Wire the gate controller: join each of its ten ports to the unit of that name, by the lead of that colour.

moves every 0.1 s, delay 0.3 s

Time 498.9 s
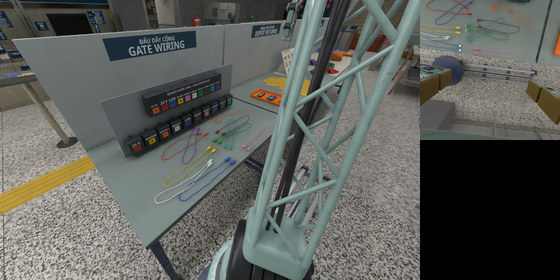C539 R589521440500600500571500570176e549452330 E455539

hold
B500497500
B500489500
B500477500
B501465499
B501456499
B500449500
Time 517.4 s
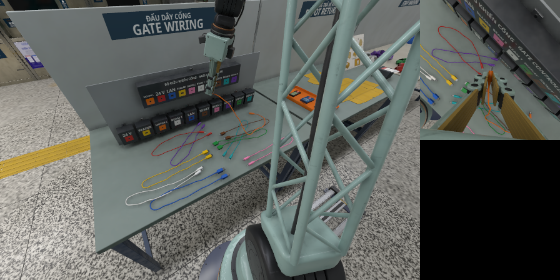C545 R499592430482598509540499592010e532449324 E471544

R457496474499513502500
R457496474499514502500
R456496473499514502500
R456495473499514501500
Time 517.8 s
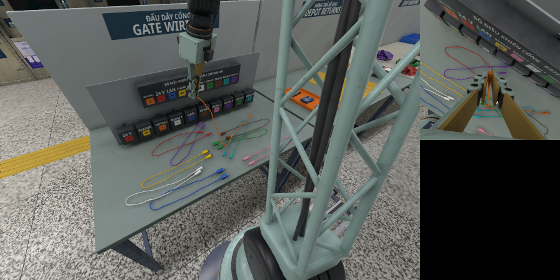C545 R480589418484598513559499581010e526446313 E471544

R456496473499514501500
R456497474499513502500
R456500479499513502500
R457505487499512502500
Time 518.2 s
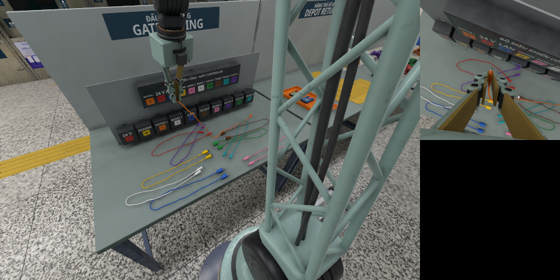C545 R461587407488598516576498566010e521445305 E471544

R466514504499507502500
R478518517499502502500
R487516521
R492508516
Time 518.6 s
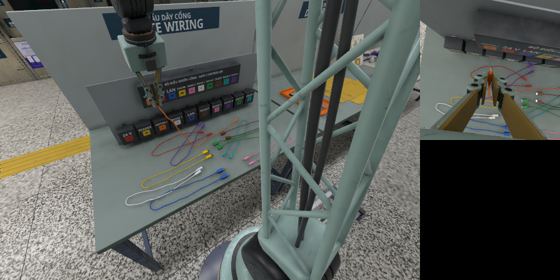C545 R442588399491598519587498550010e513445302 E471544

R497503509
hold
hold
hold
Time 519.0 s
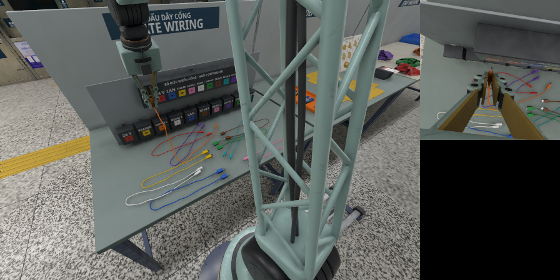C545 R437594406490598517587500549010e506449311 E471544

R498501503
R497501506
R496501507
R497500506
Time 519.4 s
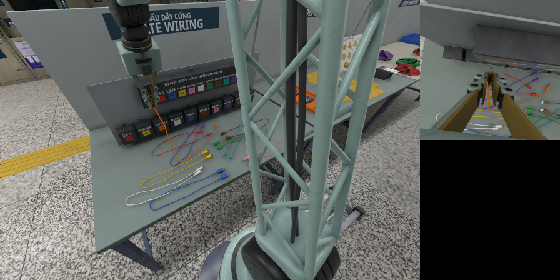C545 R437594407489598518587500550010e506449311 E471544

R497501506
R496501506501500501500
R496500507
R496500508502500501500
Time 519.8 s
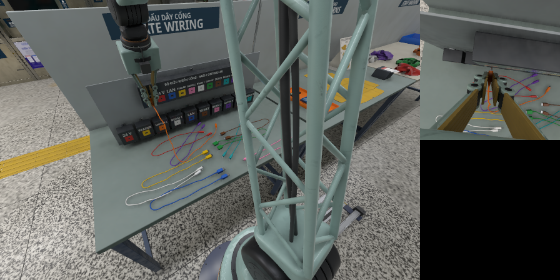C545 R435594409490598518587500550010e505450314 E471544

R495500509
R495499510
R495499509
hold
